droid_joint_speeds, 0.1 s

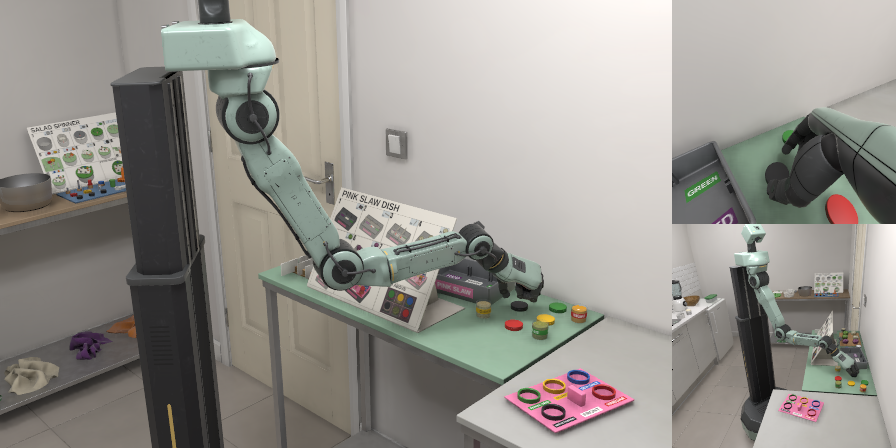R joints -17 21 77 8 -52 33, 718 271 48, 6 49 -87, 99 -13 0, 30, tips 19 22 149, 20 90 150, 8 52 90, -13 48 80. Torso joints 731. Base. Camera 312 -1555 891, -3 94 -33, 100 2 -4

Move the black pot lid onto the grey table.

[-0.03, 0.04, -0.31, 0.00, 0.27, -0.01, 0.74, 0.000, 0.000, 0.000, 0.000, 0.000, 0.000, 0.000, 0.000, 0.000, 0.000, 0.000, 0.000, 0.000, 0.000, 0.000, 0.00]
